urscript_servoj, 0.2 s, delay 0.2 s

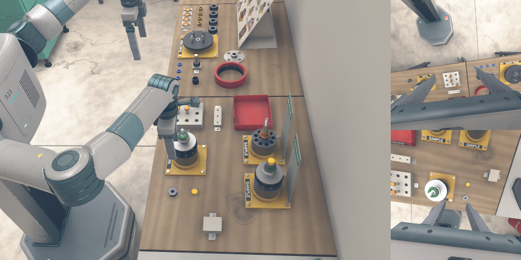R joints 103 26 -100 97 -79 85 -111, 615 -97 193, 0 0 -100, 0 -100 0, 64. L joints 111 52 -81 119 -66 105 -109, 475 263 338, 0 0 -100, 0 100 0, 128. Torso joints 727. Base. Camera 783 -798 1094, -8 65 -76, 100 5 -6
servoj([1.8027, 0.4551, -1.7459, 1.6853, -1.3752, 1.4759, -1.9389]) # right
rq_move(127) # right
servoj([1.9306, 0.9075, -1.4180, 2.0803, -1.1553, 1.8330, -1.8951]) # left
rq_move(0) # left
set_torso([0.727])
set_base([0.000, 0.000, 0.0000])

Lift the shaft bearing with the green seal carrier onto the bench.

servoj([1.7905, 0.2651, -1.7212, 1.4996, -1.3552, 1.4942, -1.9320]) # right
set_base([0.000, 0.000, -0.0003])
